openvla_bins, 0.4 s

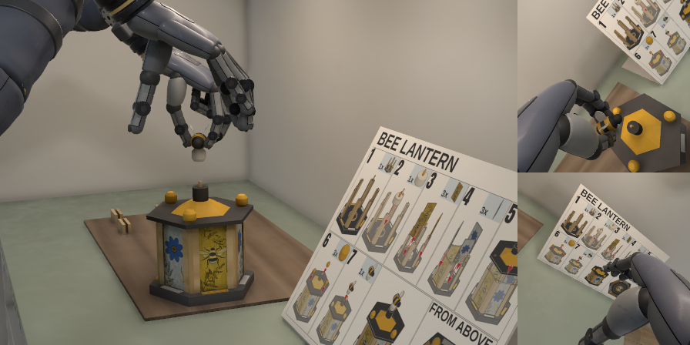R -78 -58 966, 1 98 22, 97 -7 25, 96, tips 15 -12 123, 21 106 124, 4 106 125, -13 107 122, -28 104 102. L -91 -51 1291, 1 97 22, -100 -1 7, 16, tips 15 -32 124, 24 -63 125, 6 -63 125, -10 -43 56, -22 -42 51. Camera 470, -1 -98 -22

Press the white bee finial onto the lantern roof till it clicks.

128 128 128 128 128 128 255 128 128 128 128 128 128 128 128 128 128 128 128 128 128 128 130 139 120 128 147 132 2 128 128 128 128 128 128 128 128 128 128 128 128 128 128 128
